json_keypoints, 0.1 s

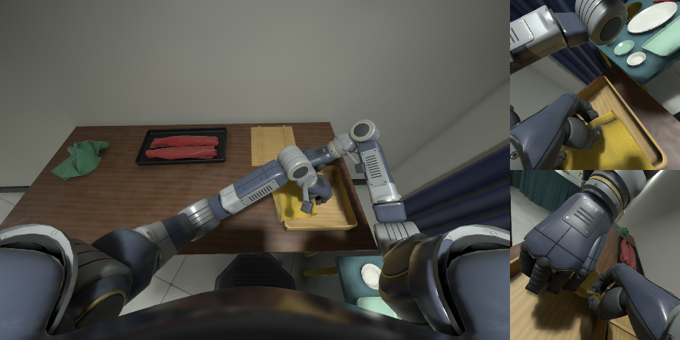R 438 -195 112, -5 8 -100, -2 100 8, 2, tips 16 42 122, 21 56 124, 4 61 124, -13 57 122, -27 58 109. L 333 -197 111, 0 7 -100, -2 100 7, 1, tips 15 -42 122, 21 -58 124, 4 -60 124, -13 -56 122, -27 -59 109. Base. Head 0 57. Camera 103 -2 673, 54 0 -84, 0 -100 0
{"right": {"points": [444.7, -204.9, 231.3, 438.5, -205.8, 111.0, 438.1, -184.1, 112.8], "thumb": [15.7, 41.9, 121.9], "index": [20.6, 56.5, 124.2], "middle": [4.3, 60.9, 123.9], "ring": [-12.8, 56.5, 121.6], "little": [-27.3, 58.2, 109.4]}, "left": {"points": [333.2, -205.0, 231.1, 332.5, -186.2, 112.1, 332.9, -207.5, 110.6], "thumb": [15.4, -42.3, 121.9], "index": [21.3, -57.8, 124.3], "middle": [4.3, -59.7, 124.4], "ring": [-12.7, -56.1, 122.1], "little": [-27.5, -58.6, 109.4]}, "base": [0.0, 0.0, 0.000], "head": [0.002, 0.999]}

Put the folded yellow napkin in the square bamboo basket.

{"right": {"points": [444.8, -226.4, 219.8, 438.6, -222.2, 99.7, 438.2, -202.3, 102.0], "thumb": [16.1, 44.8, 120.9], "index": [21.2, 53.5, 123.2], "middle": [4.3, 61.5, 123.8], "ring": [-12.8, 56.9, 121.6], "little": [-27.5, 58.8, 109.4]}, "left": {"points": [333.1, -225.2, 219.9, 332.8, -203.7, 101.4, 333.2, -224.2, 99.4], "thumb": [15.6, -46.6, 120.3], "index": [21.2, -55.0, 123.5], "middle": [4.3, -59.2, 123.9], "ring": [-12.7, -55.8, 122.1], "little": [-27.6, -58.3, 109.4]}, "base": [0.1, 0.0, 0.000]}
